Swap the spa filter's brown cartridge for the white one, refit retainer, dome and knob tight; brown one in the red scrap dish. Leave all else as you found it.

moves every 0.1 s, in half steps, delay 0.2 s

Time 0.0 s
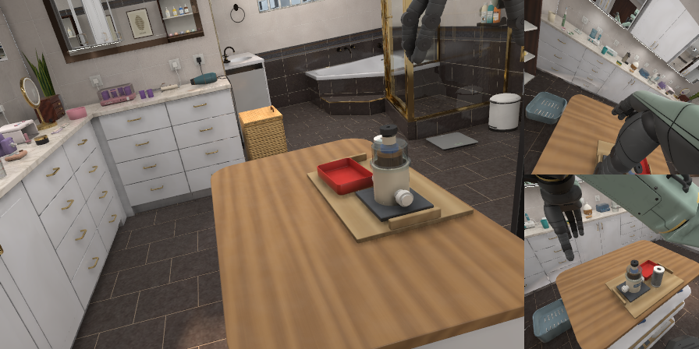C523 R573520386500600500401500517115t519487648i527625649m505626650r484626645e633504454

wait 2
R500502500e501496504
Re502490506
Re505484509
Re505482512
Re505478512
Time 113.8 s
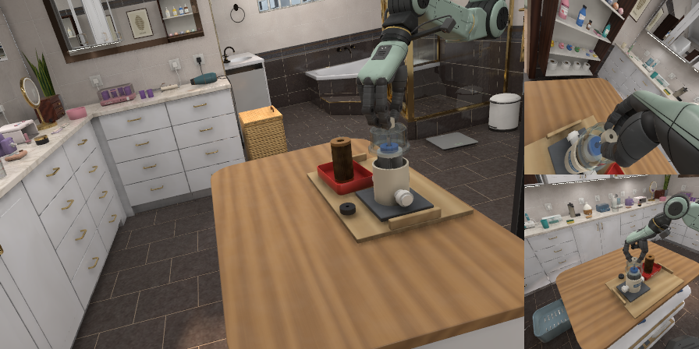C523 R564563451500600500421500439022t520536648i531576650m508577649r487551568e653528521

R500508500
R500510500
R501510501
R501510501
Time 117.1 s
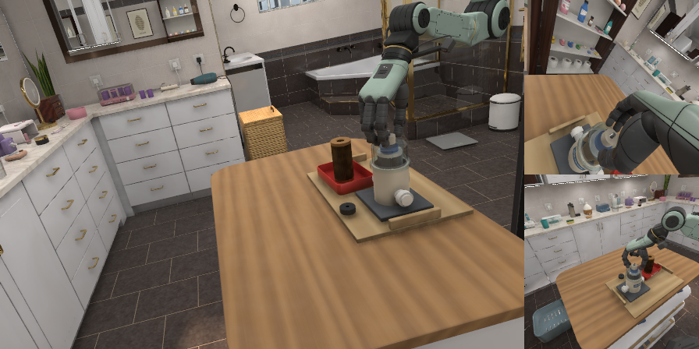C523 R564573451500600500421500439044t520524649i531587650m508587650r487548579e654529522

R500478500t500501500
R500466500
R499458501
R492460500500498500500
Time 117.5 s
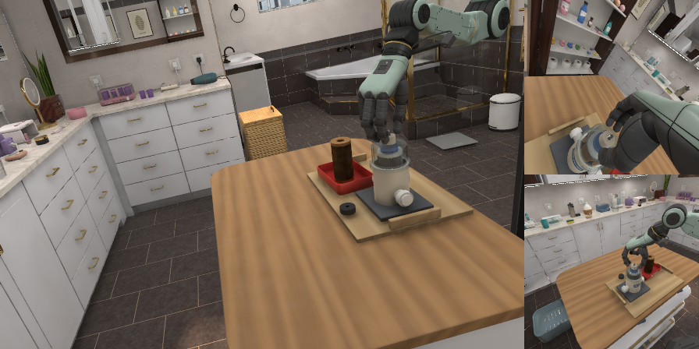C523 R564568451500600500421500439043t520525649i531587650m508587650r487548579e654529522

R478466496500494500500t500498500i500502500m500502500
R454472493500488500500t500496500i500503500m500504500
R434480492500484500500m500503500
R427500490500482500500t500498500
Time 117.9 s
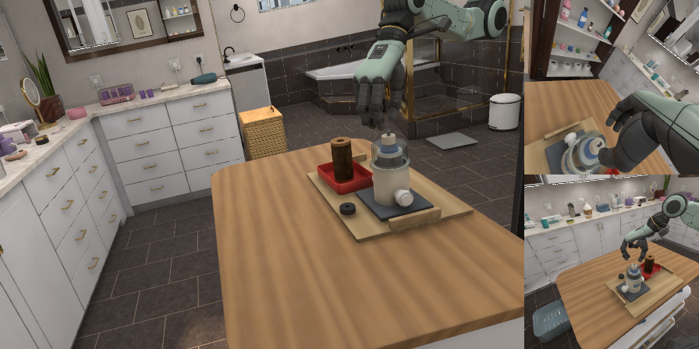C523 R559561450500600500424500435046t520524649i531589650m508589650r487548579e648527519

R430524490500478500500
R437552492500474500500
R449572494500470500500
R463586495499470501500
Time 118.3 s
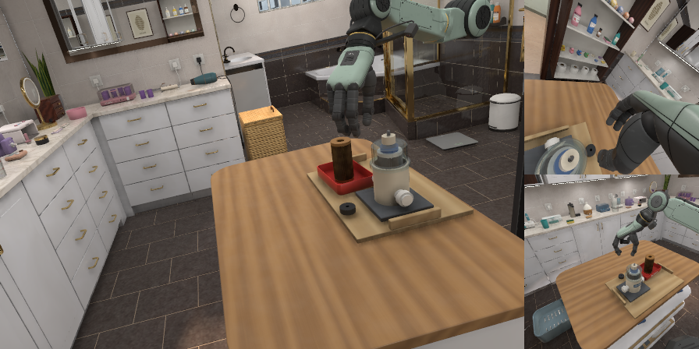C523 R543566448501600500436501423049t520522649i531590650m508590650r487548579e634523513

R473590497499470501500
R483588499499472501500
R489584499500476503500
R494578500500480503500
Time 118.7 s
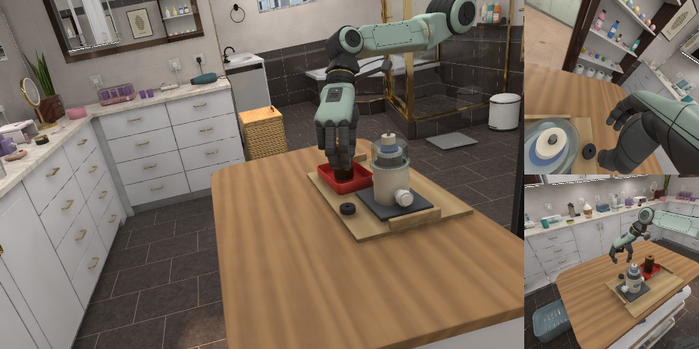C523 R537584447501600500455501411049t520522649i531590650m508590650r487548579e624519511

R497572500499484501500
R497566500499486501500
R500550500500490500500
R501530501
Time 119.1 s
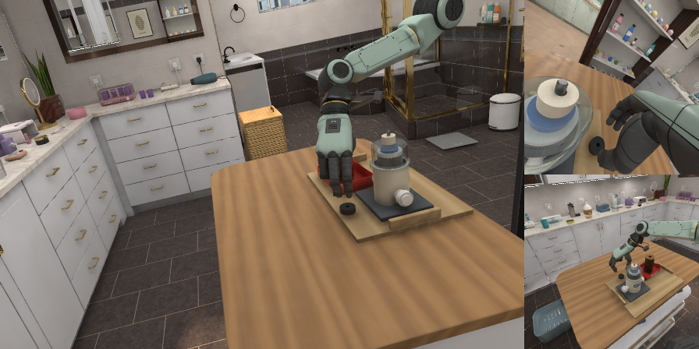C523 R536599447500600500467500406049t520522649i531590650m508590650r487548579e617515509

R501512501
hold
R501500499
hold
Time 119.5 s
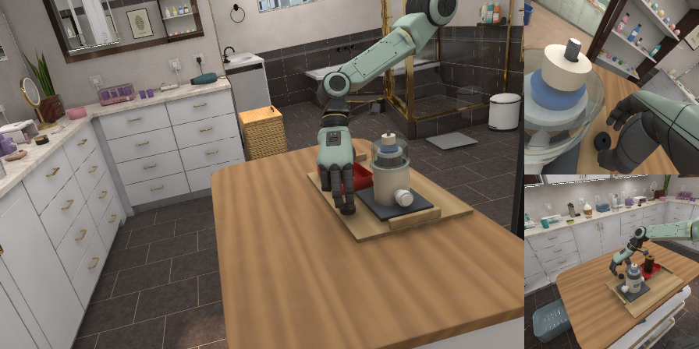C523 R536605447500600500470500405049t520522649i531590650m508590650r487548579e612512508

hold
hold
R499504501
R499510501
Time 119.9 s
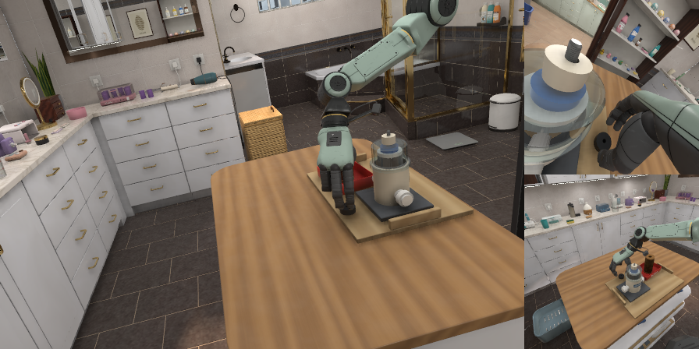C523 R536605447500600500470500405049t520522649i531590650m508590650r487548579e612512508

R499512499
R500512500500498500500
R500510500
R500508500
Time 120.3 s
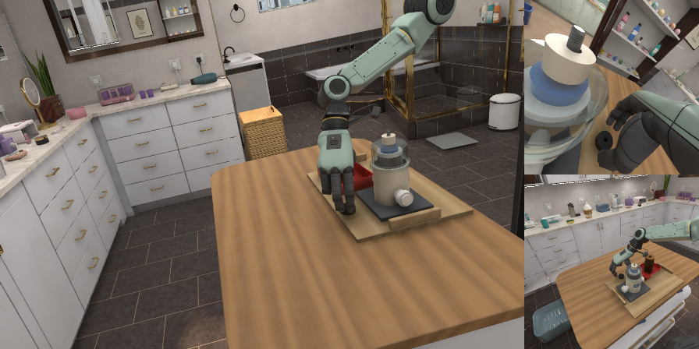C523 R535607447500600500470500405049t520522649i531590650m508590650r487548579e610510507

R500510500
R500510500
R500510500
R500510500
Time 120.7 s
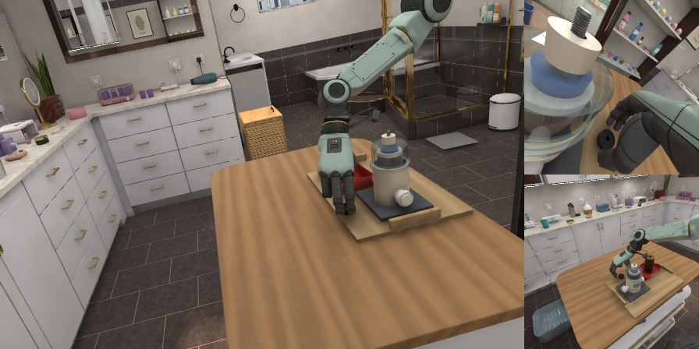C523 R535609447500600500470500405049t520522649i531590650m508590650r487548579e608509506

R500510500
R500510500
hold
hold
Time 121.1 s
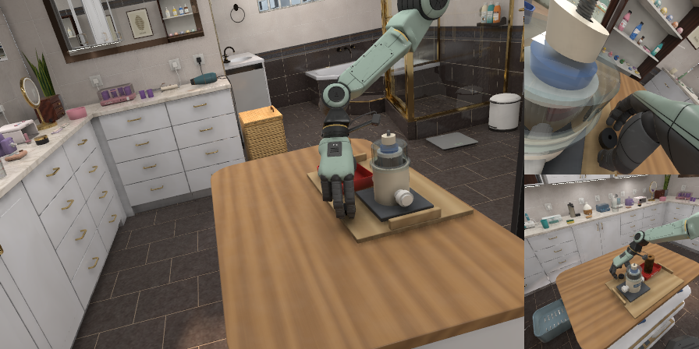C523 R535612447500600500470500405049t520522649i531590650m508590650r487548579e605507505

hold
Rt500501500
Rt500505500i500496500m500496500
Rt500508500i500493500m500493500
Rt500510500i500490500m500490500
Rt500506500
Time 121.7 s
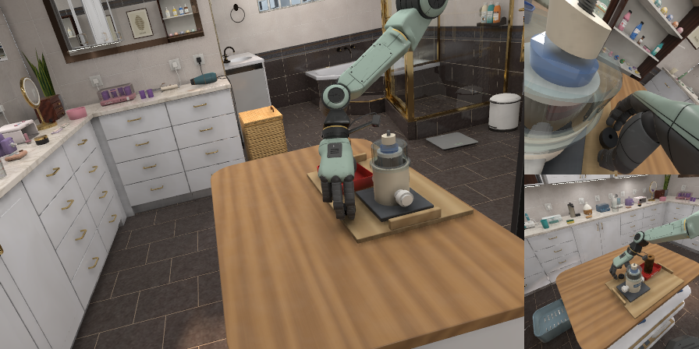C523 R535612447500600500470500404045t520525649i531588650m508588650r487548579e605506505

Ri500499500m500499500
Rt500507498i499498499m500499499r500500497
Rt501512497i499496498m500497498r500500496
hold
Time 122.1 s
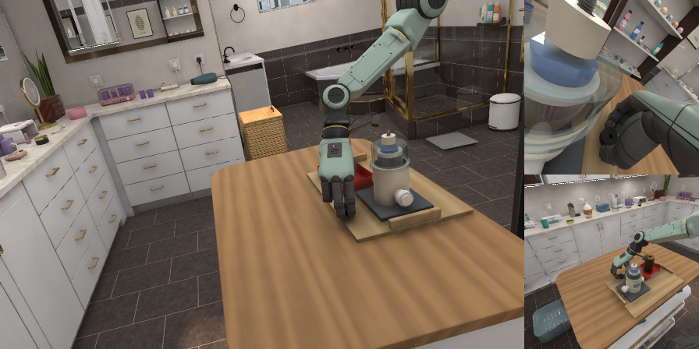C523 R535612447500600500470500404033t520530649i531582650m508582650r487548579e605506505

R500492500t501510498i499493499m500494499r500500496
R500482500
R500466500500498500500r500500497
R503452500500494500500r500501497
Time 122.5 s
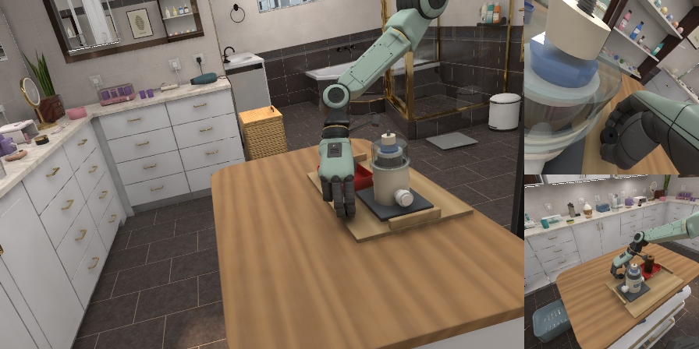C523 R535611447500600500470500404031t520532648i531582649m508582649r487548575e606507505

R503432500500486500500
R504416502500478500500t501511498r500501497
R507406502500472500500
R513402502500468500500r500501497
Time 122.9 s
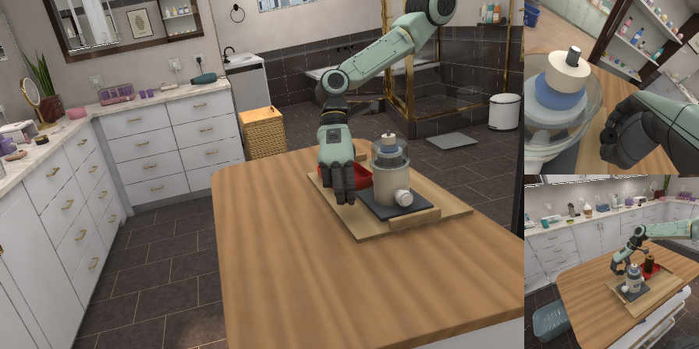C523 R536598447500600500478500403030t520532648i531582650m508581650r487549571e613513509

R518404502500466497500
R525408504500466497500
R534412505500466497500t500511497r500502499
R546418507500466497500
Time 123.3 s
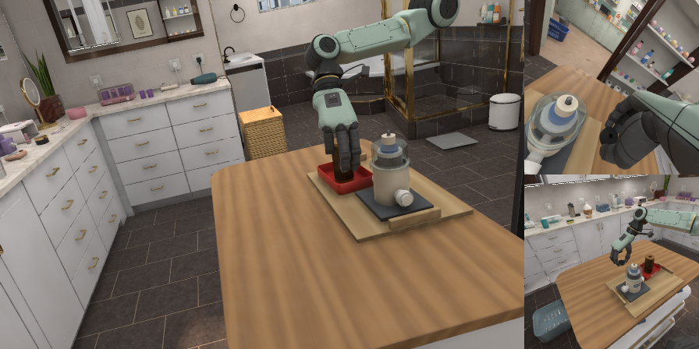C523 R539577447499600500501500400030t520532649i531582650m508581650r487550568e614514509

R559434509500468497500
R570452510500470497500
R573478510501476499500
R569502511501482499500
